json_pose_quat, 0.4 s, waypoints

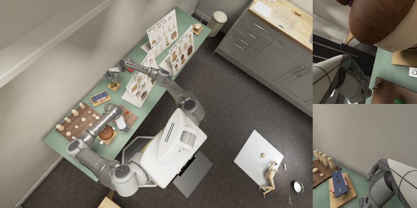R 723 -147 867, -31 53 -79, 87 50 0, 30, tips 14 19 122, 16 83 123, 7 47 80, -11 43 71. L 349 2 830, -22 -39 -90, 91 -41 -5, 6, tips 16 -35 134, 17 -66 135, 7 -47 80, -11 -44 71. Base. Camera 147 204 2151, 12 -37 -92, -69 -70 19
{"right": {"position": [0.723, -0.147, 0.867], "rotation": [0.282, -0.476, -0.817, -0.161], "gripper": 0.030, "thumb": [0.014, 0.019, 0.122], "index": [0.016, 0.083, 0.123], "middle": [0.007, 0.047, 0.080], "ring": [-0.011, 0.043, 0.071]}, "left": {"position": [0.349, 0.002, 0.830], "rotation": [0.103, 0.813, 0.535, -0.204], "gripper": 0.006, "thumb": [0.016, -0.035, 0.134], "index": [0.017, -0.066, 0.135], "middle": [0.007, -0.047, 0.080], "ring": [-0.011, -0.044, 0.071]}, "base": [0.000, 0.000, 0.000]}

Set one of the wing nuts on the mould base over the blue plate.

{"right": {"position": [0.724, -0.147, 0.867], "rotation": [0.279, -0.477, -0.818, -0.160], "index": [0.017, 0.083, 0.124], "middle": [0.007, 0.047, 0.079], "ring": [-0.011, 0.044, 0.071]}, "left": {"position": [0.342, -0.001, 0.829], "rotation": [0.110, 0.831, 0.503, -0.209], "thumb": [0.016, -0.034, 0.135], "index": [0.016, -0.067, 0.136], "middle": [0.007, -0.047, 0.079], "ring": [-0.011, -0.043, 0.071]}, "base": [0.000, 0.001, 0.000]}
